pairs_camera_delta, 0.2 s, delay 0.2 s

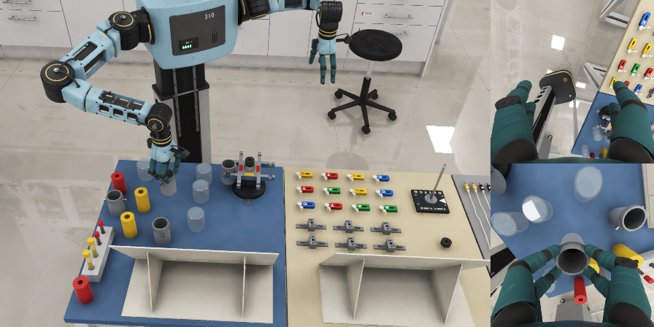R -250 31 1526, -1 73 68, -43 61 -66, 32, tips 19 -24 130, 19 24 131, -19 24 130, -19 -23 131. L 273 -334 1714, -2 73 68, 21 67 -71, 112, tips 19 66 131, 19 -66 131, -19 -66 131, -19 66 131. Base. Camera 1226, 2 -73 -68

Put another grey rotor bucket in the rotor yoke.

R: position x=+84 y=-71 z=-36 rotation rx=+0.4 ry=-6.0 rz=-4.9 grip=-15 thumb thumb_x=+0 thumb_y=+9 thumb_z=-3 index index_x=+0 index_y=-15 index_z=-5 middle middle_x=+0 middle_y=-15 middle_z=-4 ring ring_x=+0 ring_y=+16 ring_z=-5 | L: position x=+0 y=+0 z=+0 rotation rx=-0.1 ry=+0.0 rz=+0.0 | base forward=+0 left=+0 turn_left=+0.0
